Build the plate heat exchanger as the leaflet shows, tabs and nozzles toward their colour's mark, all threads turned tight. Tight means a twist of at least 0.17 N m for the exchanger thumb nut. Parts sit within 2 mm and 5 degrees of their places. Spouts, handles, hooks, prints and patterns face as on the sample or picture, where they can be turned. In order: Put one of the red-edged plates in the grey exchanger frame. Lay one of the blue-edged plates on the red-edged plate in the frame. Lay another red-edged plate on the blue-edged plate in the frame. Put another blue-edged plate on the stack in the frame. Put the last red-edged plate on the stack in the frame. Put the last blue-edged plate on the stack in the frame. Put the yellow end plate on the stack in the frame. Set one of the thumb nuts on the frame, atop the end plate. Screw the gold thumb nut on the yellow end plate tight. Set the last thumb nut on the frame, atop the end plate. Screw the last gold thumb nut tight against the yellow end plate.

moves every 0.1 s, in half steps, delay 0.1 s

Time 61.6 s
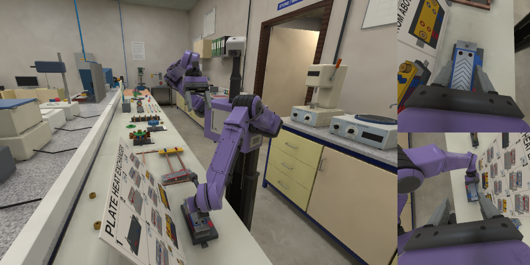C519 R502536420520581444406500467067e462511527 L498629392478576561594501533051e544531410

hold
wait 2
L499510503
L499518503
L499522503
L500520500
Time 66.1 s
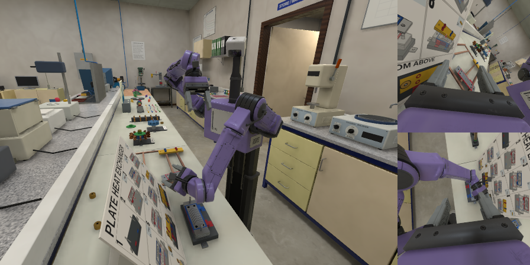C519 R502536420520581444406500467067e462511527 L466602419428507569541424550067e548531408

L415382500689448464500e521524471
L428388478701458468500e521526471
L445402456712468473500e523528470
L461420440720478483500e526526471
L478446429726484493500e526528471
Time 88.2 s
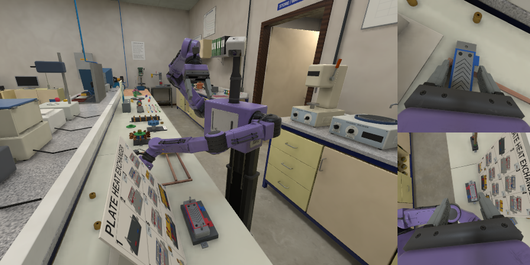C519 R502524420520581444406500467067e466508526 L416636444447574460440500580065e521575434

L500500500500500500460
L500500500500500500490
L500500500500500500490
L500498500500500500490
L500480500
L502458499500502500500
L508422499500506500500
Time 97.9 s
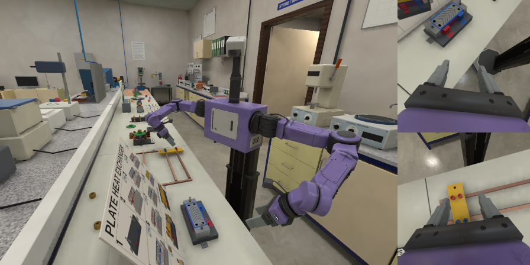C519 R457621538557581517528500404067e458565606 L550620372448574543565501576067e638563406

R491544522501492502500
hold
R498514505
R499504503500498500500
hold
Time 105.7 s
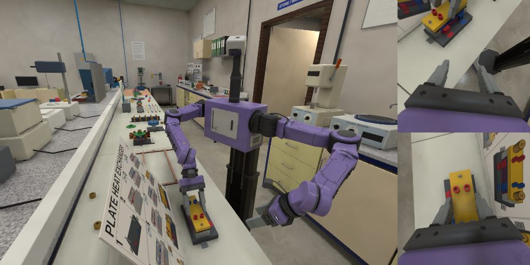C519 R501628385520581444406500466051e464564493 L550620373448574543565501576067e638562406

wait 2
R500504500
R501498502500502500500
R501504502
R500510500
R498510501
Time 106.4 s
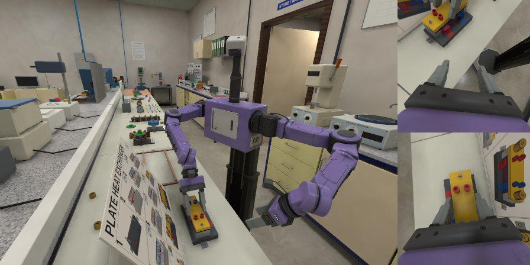C519 R501628385520581444406500467051e464564493 L550620372448574543565501576067e638563406

hold
hold
hold
R500500500500500500516
hold
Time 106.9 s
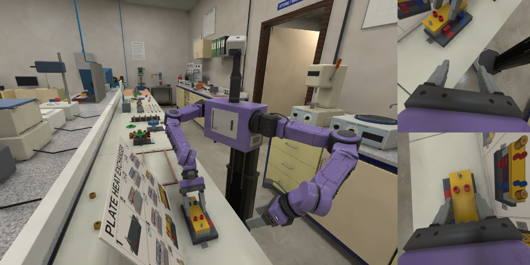C519 R500629385520581444406500467054e464565493 L550620372448574543565501576067e638562406

hold
hold
R501496502
R501480502
R501456502
R500422500
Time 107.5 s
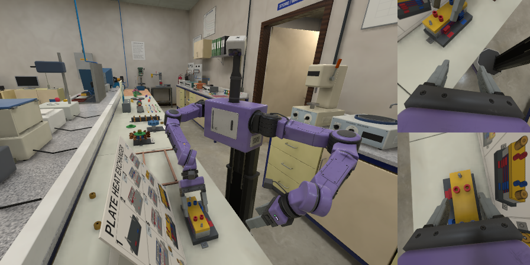C519 R501628385520581444406500467067e464564493 L550620372448574543565501576067e638562406

R500400500
R500400500
R500414500
R501444502
R500470500
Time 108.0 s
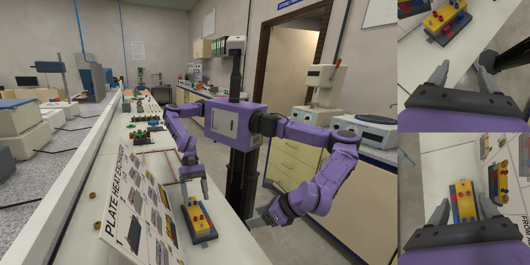C519 R501612385519581444406500467067e463555494 L550620372448574543565501576067e638562406

hold
hold
hold
B501500501
B505500509
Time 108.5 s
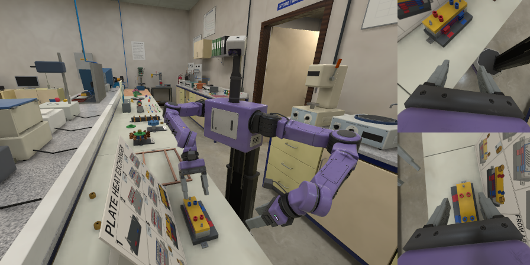C519 R501609385520581444406500467067e463554494 L550620372448574543565501576067e638562406

B512500525
B521501544
R502502495 L502504495 B529502559
L502504495 B534502567
B536502569
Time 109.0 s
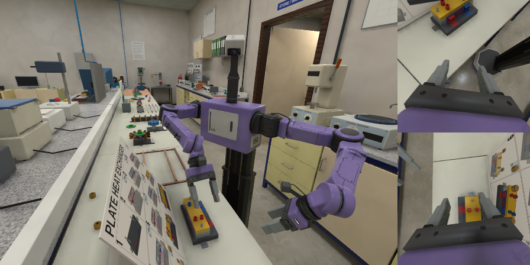C519 R515609369528581448412500453067e460554471 L565620365442574534552501586067e647562412

L503500501 B535502567
L501498504 B531502560
B523501547
L499498503 B514501529
R498498505 B506500512
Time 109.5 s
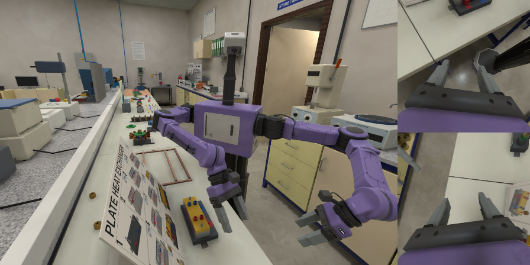C519 R533610353537581454422500438067e461554446 L584620358437574523536501593067e655562419

L495496504
hold
R496498501
hold
hold
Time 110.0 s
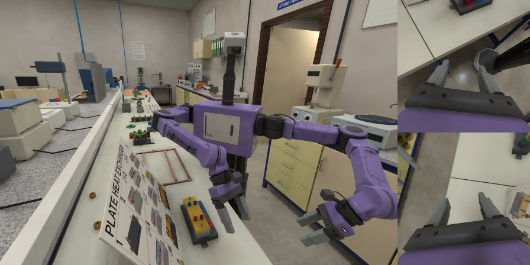C519 R533609353537581454422500437067e461554443 L584620358436574523535501594067e655562419

hold
hold
hold
R487496516500498500483
R474494533
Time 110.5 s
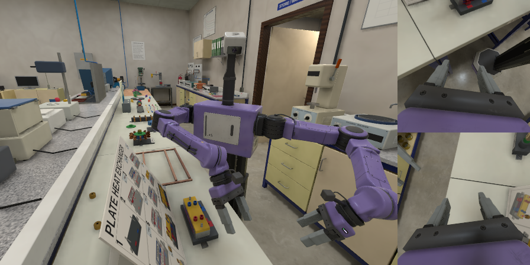C519 R533609353537581454423500437065e460554443 L584620358436574523535501594067e655562419

R449490559500494500500
R429486584503492501500
R414482602503490501500
R406480614503488501500
R403480619503488501500
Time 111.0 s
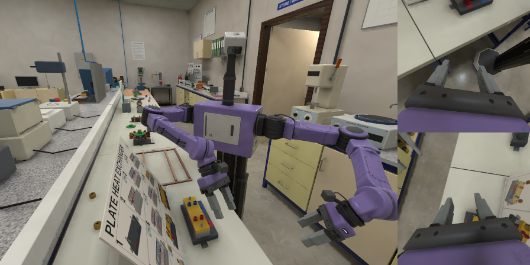C519 R521607368539581456426500433050e443550452 L584620358436574523535501594067e655562419

R403480619504488500500
R403480619504488500500
R401482620504488499500
R399482620502490499500
R399484620502490499500
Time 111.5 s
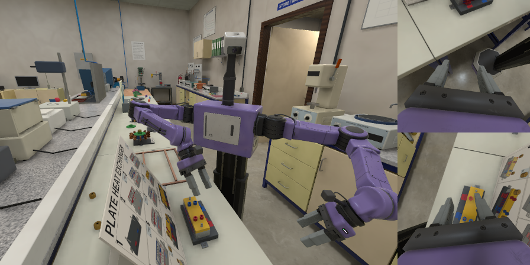C519 R505603387542581460430500428050e426548468 L584620358436574523535501594067e655562419

R399484618502490499500
R401484618502490499500
R398486617502492499500
R397488615501494497500
R395490614499494496500
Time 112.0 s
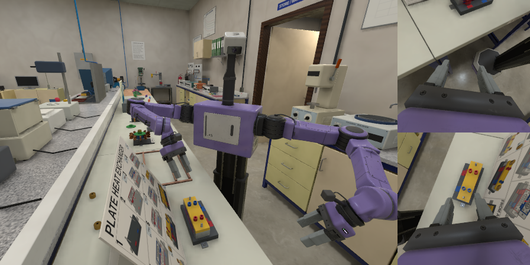C519 R483600412545581462434501425050e411550502 L584620358436574523535501594067e655562419

R394492612499496496500
R391496609496498495500
R389498603495500493500
R384504596495502491500
R376508586494506489500
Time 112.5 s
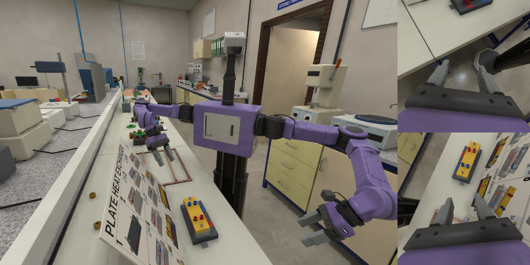C519 R463599431548578460435501424050e413559534 L584620358436574523535501594067e655562419

R367516568491510488500
R361522545489514487500
R359528510486516486500
R359534477486518486500
R367538445487520488500
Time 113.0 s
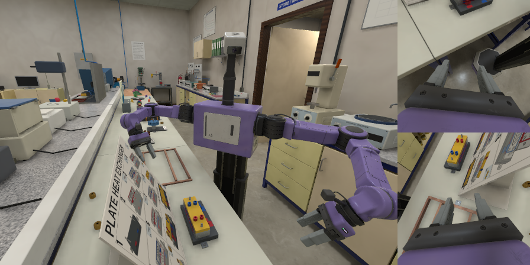C519 R438603439551570450429501429050e420565549 L584620358436574523535501594067e655562420

R377542420490520491500
R390544400491520493500
R402544385492520496500
R416544376495520498500
R427546367498518501500e467486369
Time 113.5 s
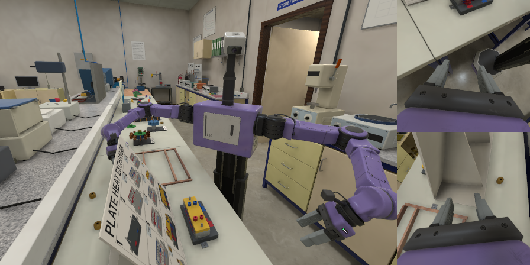C519 R417611421548564440421502438050e413560533 L584620358436574522535501594067e655562420

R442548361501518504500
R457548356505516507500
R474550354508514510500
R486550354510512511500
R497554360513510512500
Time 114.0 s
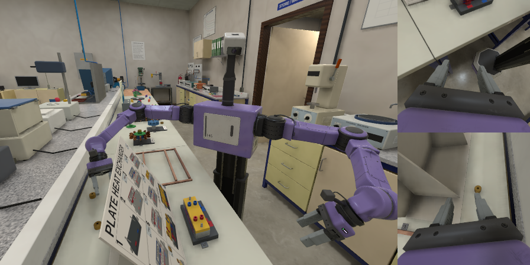C519 R408620395540568439416501446050e410560506 L584620358436574522535501594067e655563420

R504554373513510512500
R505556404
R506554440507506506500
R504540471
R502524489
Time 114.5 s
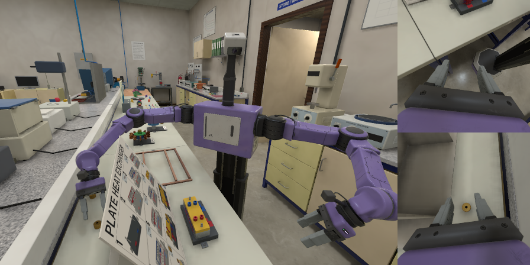C519 R408629378534574442414500449050e414562487 L584620358436574523535501594067e655563420

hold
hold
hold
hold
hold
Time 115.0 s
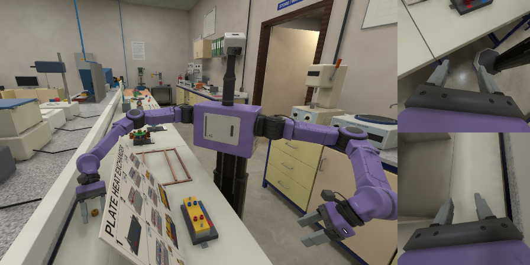C519 R409631377534574442413500450050e415564485 L584620358436574523535501594067e655563420

R497498503500506500500
R493496509500512500500
R486494514500524500500
R482492520500532500500
R477490524500540500500
R476488528500546500500
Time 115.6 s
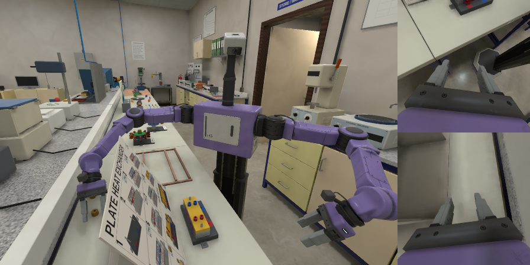C519 R406631379526574438408500461050e413561490 L584620358436574523535501594067e655563420

R474488529500548500500
R475488531500548500500
R475488531500548500500
R475488531500548500500
R475490531500550500500
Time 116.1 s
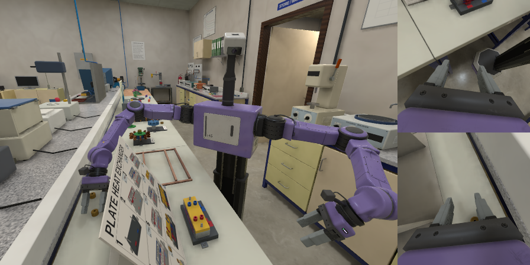C519 R402629384508574434401500488050e412554496 L584620358436574523535501594067e655563420

R475490531499550498500
R476494528499544498500
R476496528499538498500e544408452
R479504525500532500500e536434459
R485520518502524499500e513478478
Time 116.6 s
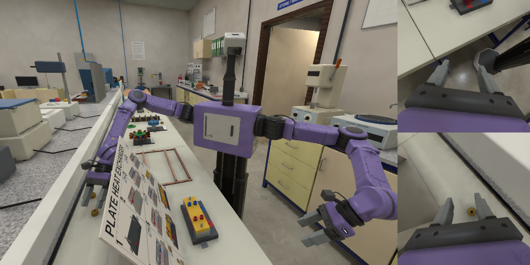C519 R398627389488574434401500517050e417537493 L584620358436574523535501594067e655563420

R491530510e494516496
R496528506e489524504
R496516501e491518505
Re497506503
hold
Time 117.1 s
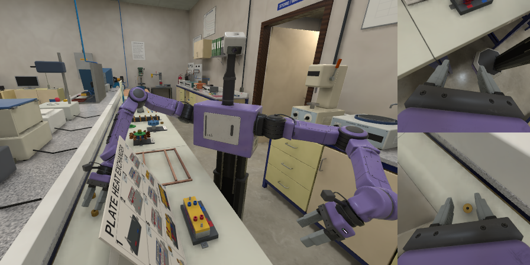C519 R396631392482575436404500527050e418537490 L584620358437574523535501594067e655562419

hold
R498516505500502500488
R493532511
R492548512
R493552509
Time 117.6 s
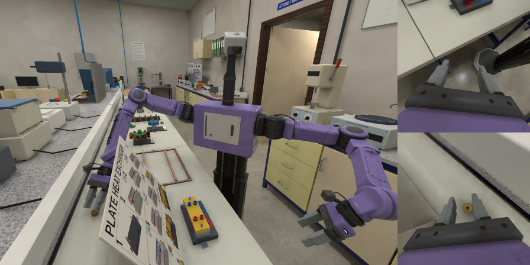C519 R395634392481575436404500528038e416540492 L584620358436574523535501594067e655563420

R498540505
R501524502
hold
hold
hold
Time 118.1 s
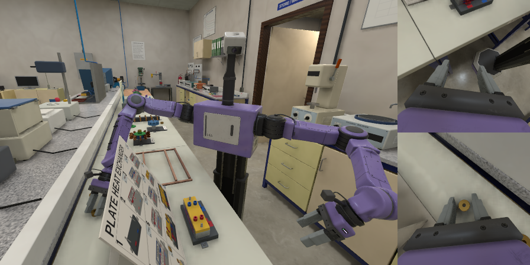C519 R395640393481575436404500528038e415545492 L584620358436574523535501594067e655562420

hold
R500500500498500501480
hold
hold
hold
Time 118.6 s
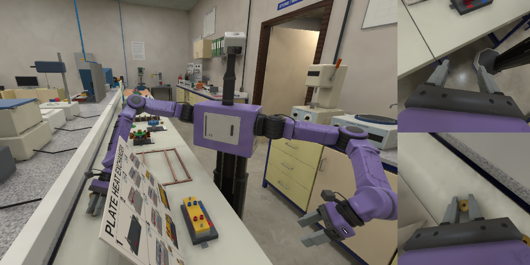C519 R395640393481574436404500528024e414546493 L584620358436574523535501594067e655562420

R500490504
R502472510499502498500
R502460535497508499500
R507456572495518498500
R512456608495526498500
